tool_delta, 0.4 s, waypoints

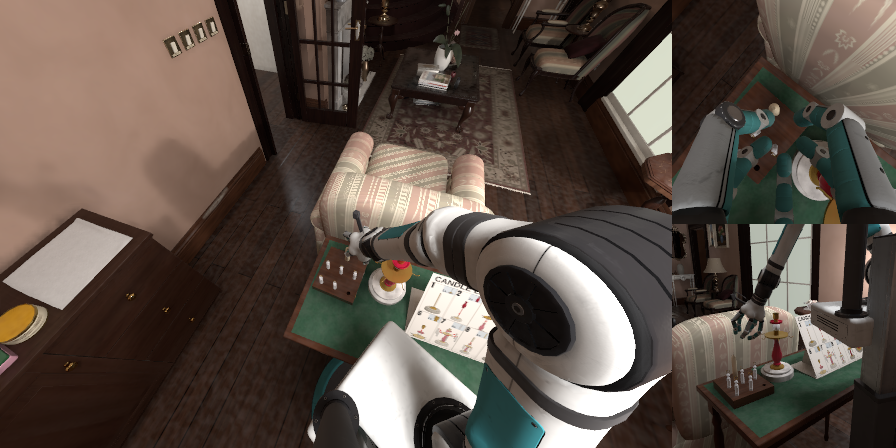R 79 712 385, -12 88 47, 80 37 -48, 40, tips 0 -30 147, 29 -10 147, 13 18 147, -18 25 146, -21 -7 146. Base. Camera 1705, 0 83 56, 100 0 0

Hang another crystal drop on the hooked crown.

R400482529502533545501t500500500i500500500m501500500r500499500l499500500 B500500500
